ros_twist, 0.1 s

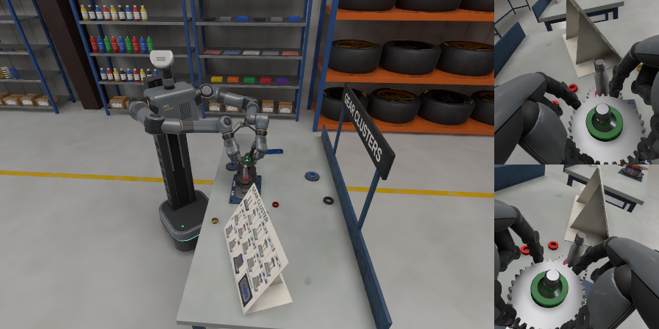R 607 127 1035, 15 32 -94, 83 -56 -5, 43, tips 10 6 123, 27 86 125, 6 45 63, -14 43 56. L 636 192 1036, -16 -34 -93, -96 29 6, 41, tips 12 -8 124, 27 -88 125, 6 -44 64, -14 -42 56. Base. Camera 1616 -557 1881, -66 48 -58, 59 81 0

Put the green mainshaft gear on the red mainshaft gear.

right_twist: {linear: {x: 0.002, y: 0.000, z: -0.097}, angular: {x: 0.00, y: 0.00, z: 0.00}}
right_gripper: {position: 0.027}
right_thumb: {thumb_x: 0.000, thumb_y: 0.000, thumb_z: 0.000}
right_index: {index_x: 0.000, index_y: 0.000, index_z: 0.000}
right_middle: {middle_x: 0.000, middle_y: 0.000, middle_z: 0.000}
right_ring: {ring_x: 0.000, ring_y: 0.000, ring_z: 0.000}
left_twist: {linear: {x: -0.002, y: -0.002, z: -0.096}, angular: {x: 0.00, y: 0.00, z: 0.00}}
left_gripper: {position: 0.027}
left_thumb: {thumb_x: 0.000, thumb_y: 0.000, thumb_z: 0.000}
left_index: {index_x: 0.000, index_y: 0.000, index_z: 0.000}
left_middle: {middle_x: 0.000, middle_y: 0.000, middle_z: 0.000}
left_ring: {ring_x: 0.000, ring_y: 0.000, ring_z: 0.000}
cmd_vel: {linear: {x: 0.000, y: 0.000}, angular: {z: 0.00}}
